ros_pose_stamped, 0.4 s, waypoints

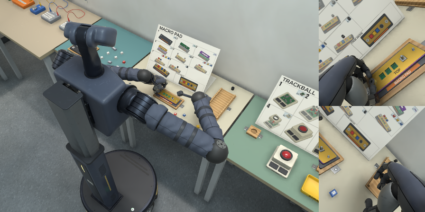R 443 -297 72, 0 0 -100, 97 22 0, 32, tips 15 14 108, 16 79 109, 6 43 74, -10 40 66, -21 39 59. L 452 -29 21, 0 -1 -100, -99 15 0, 9, tips 17 -30 106, 18 -64 108, 7 -43 74, -10 -40 66, -21 -39 59. Base. Camera -413 -671 1236, 50 37 -78, 59 -80 -1
right_pose: {position: {x: 0.4430, y: -0.2966, z: 0.0720}, orientation: {x: -0.623, y: -0.782, z: 0.000, w: 0.001}}
right_gripper: {position: 0.0317}
right_thumb: {thumb_x: 0.0152, thumb_y: 0.0144, thumb_z: 0.1079}
right_index: {index_x: 0.0156, index_y: 0.0791, index_z: 0.1087}
right_middle: {middle_x: 0.0063, middle_y: 0.0433, middle_z: 0.0740}
right_ring: {ring_x: -0.0096, ring_y: 0.0400, ring_z: 0.0658}
right_little: {little_x: -0.0212, little_y: 0.0388, little_z: 0.0593}
left_pose: {position: {x: 0.4523, y: -0.0290, z: 0.0210}, orientation: {x: 0.651, y: -0.759, z: 0.003, w: 0.002}}
left_gripper: {position: 0.0086}
left_thumb: {thumb_x: 0.0171, thumb_y: -0.0299, thumb_z: 0.1063}
left_index: {index_x: 0.0176, index_y: -0.0636, index_z: 0.1077}
left_middle: {middle_x: 0.0066, middle_y: -0.0434, middle_z: 0.0740}
left_ring: {ring_x: -0.0099, ring_y: -0.0400, ring_z: 0.0661}
left_little: {little_x: -0.0215, little_y: -0.0393, little_z: 0.0592}
base: {forward: 0.0000, left: 0.0000, turn_left: 0.000}

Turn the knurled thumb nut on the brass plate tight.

right_pose: {position: {x: 0.4433, y: -0.2968, z: 0.0717}, orientation: {x: -0.623, y: -0.782, z: 0.000, w: 0.001}}
right_gripper: {position: 0.0318}
right_thumb: {thumb_x: 0.0150, thumb_y: 0.0146, thumb_z: 0.1085}
right_middle: {middle_x: 0.0063, middle_y: 0.0433, middle_z: 0.0741}
right_ring: {ring_x: -0.0097, ring_y: 0.0399, ring_z: 0.0657}
right_little: {little_x: -0.0207, little_y: 0.0390, little_z: 0.0589}
left_pose: {position: {x: 0.4505, y: -0.0284, z: 0.0204}, orientation: {x: 0.768, y: -0.640, z: -0.001, w: -0.002}}
left_gripper: {position: 0.0090}
left_thumb: {thumb_x: 0.0172, thumb_y: -0.0300, thumb_z: 0.1062}
left_index: {index_x: 0.0172, index_y: -0.0635, index_z: 0.1076}
left_middle: {middle_x: 0.0065, middle_y: -0.0438, middle_z: 0.0737}
left_ring: {ring_x: -0.0099, ring_y: -0.0401, ring_z: 0.0658}
left_little: {little_x: -0.0211, little_y: -0.0394, little_z: 0.0588}
